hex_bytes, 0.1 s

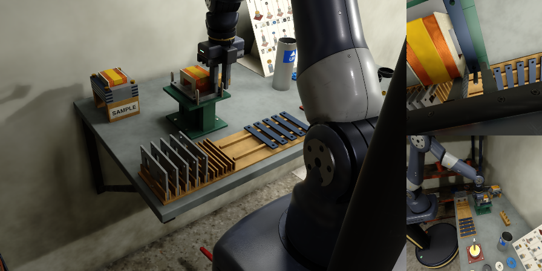R 49 445 859, 0 100 -1, 82 0 57, 23. Base. Camera 566, 1 58 82, 100 -1 0

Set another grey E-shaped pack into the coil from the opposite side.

7FD800771800800800C9F800800800
